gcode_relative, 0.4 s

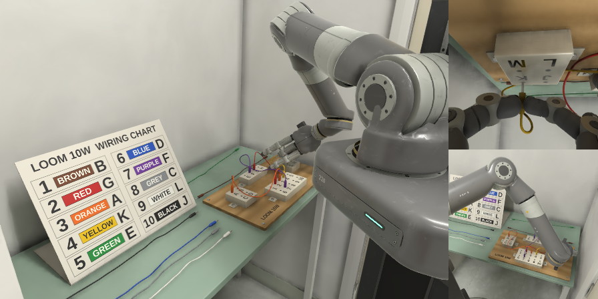R -100 -667 65, 35 -66 -67, 89 45 2, 1, tips 0 -14 158, 30 94 176, 0 10 161, -30 94 176. Base. Camera 464 377 562, -27 -88 -38, -96 29 1

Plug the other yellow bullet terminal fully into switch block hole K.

G91 G1 X-0.2 Y-0.6 Z-3.8 A0.0 B0.0 C0.0 S0.0
